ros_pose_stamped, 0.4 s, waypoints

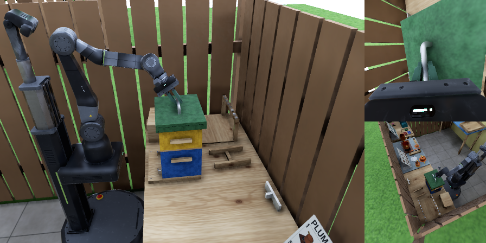R 500 -41 384, 54 -17 -82, -84 -5 -54, 14. Base. Camera 483 -1147 948, 3 85 -52, 100 -5 -3
pose: {position: {x: 0.4999, y: -0.0410, z: 0.3836}, orientation: {x: -0.675, y: 0.676, z: -0.263, w: 0.136}}
gripper: {position: 0.0137}
base: {forward: 0.0000, left: 0.0000, turn_left: 0.000}

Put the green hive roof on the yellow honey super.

pose: {position: {x: 0.4976, y: -0.0399, z: 0.3818}, orientation: {x: -0.674, y: 0.676, z: -0.264, w: 0.137}}
gripper: {position: 0.0000}
base: {forward: 0.0000, left: 0.0001, turn_left: 0.000}
